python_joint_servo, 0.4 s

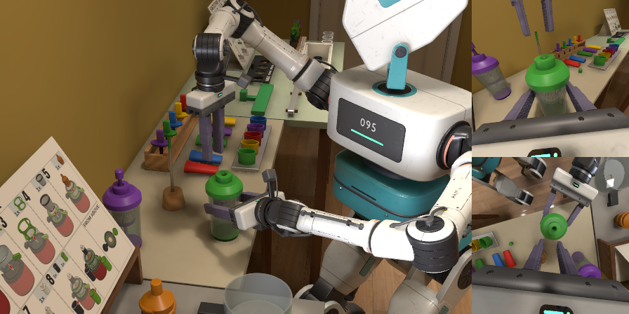R joints 139 39 -120 95 -54 92 117, 439 -218 985, 0 0 -100, 94 33 0, 34. L joints 84 22 -101 98 132 -13 128, 433 -186 853, 3 -94 -34, -100 -3 0, 78. Torso joints 214. Base. Camera 1133 820 1663, -52 -70 -49, -80 60 -1
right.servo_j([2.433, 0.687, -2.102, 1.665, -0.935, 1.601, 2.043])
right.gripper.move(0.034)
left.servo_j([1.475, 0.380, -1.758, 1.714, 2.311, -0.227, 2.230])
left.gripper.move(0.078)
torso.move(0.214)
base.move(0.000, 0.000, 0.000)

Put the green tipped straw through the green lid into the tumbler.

right.servo_j([2.483, 0.816, -2.179, 1.539, -1.000, 1.708, 1.908])
left.servo_j([1.474, 0.380, -1.757, 1.714, 2.312, -0.227, 2.230])
left.gripper.move(0.072)
